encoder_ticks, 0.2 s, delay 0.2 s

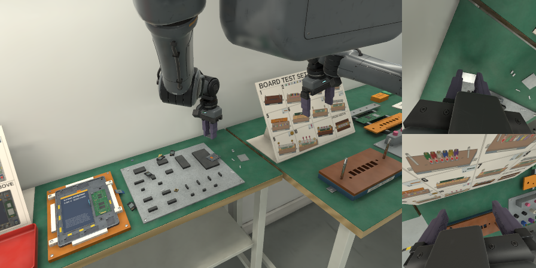R joints -35 10 8 135 3 -100 -1, 239 -351 175, 1 -20 -98, -4 -98 20, 94. L joints 32 -10 -35 45 -37 -73 0, 488 -45 38, 0 0 -100, -94 -33 0, 28. Torso joints 597. Base. Camera -362 405 587, 78 -38 -49, -46 -89 -6
1655,2159,2134,3580,2079,907,2034,94,2408,1930,1645,2555,1628,1218,2053,28,597,0,0,2048

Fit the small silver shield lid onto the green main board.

1654,2159,2134,3580,2079,907,2036,94,2284,2048,1759,2783,1451,1145,2054,23,597,0,0,2048
